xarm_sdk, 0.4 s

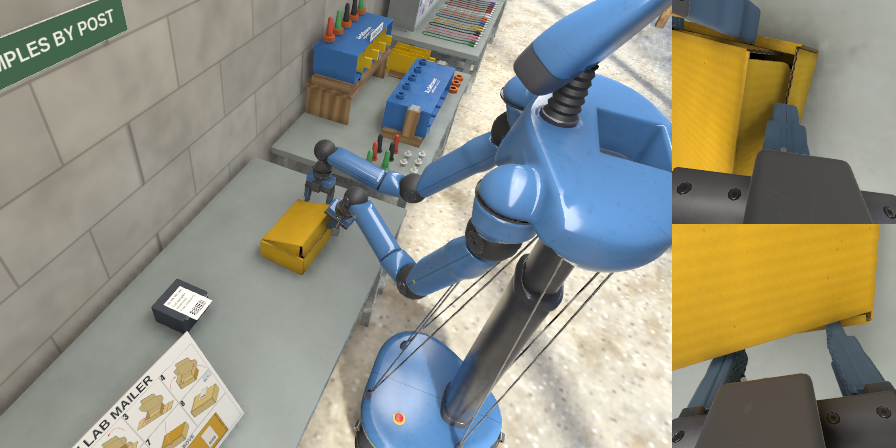R 615 -206 89, 1 9 -100, 100 -8 0, 75. L 530 -125 90, 38 -24 -89, -91 7 -41, 0. Base. Camera 204 962 1207, 20 -69 -70, -93 -36 9
right.set_servo_cartesian([615.3, -206.0, 88.7, 179.8, -5.2, 85.4])
right.set_gripper_position(676)
left.set_servo_cartesian([529.9, -124.5, 90.0, -155.6, -11.2, -99.5])
left.set_gripper_position(0)
base.move(0.0, 0.0, 0.0)

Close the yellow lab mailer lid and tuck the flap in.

right.set_servo_cartesian([612.7, -205.6, 79.5, 180.1, -4.9, 85.5])
right.set_gripper_position(683)
left.set_servo_cartesian([526.6, -114.7, 140.0, -161.3, -11.2, -99.8])
left.set_gripper_position(40)
base.move(0.0, 0.1, 0.0)
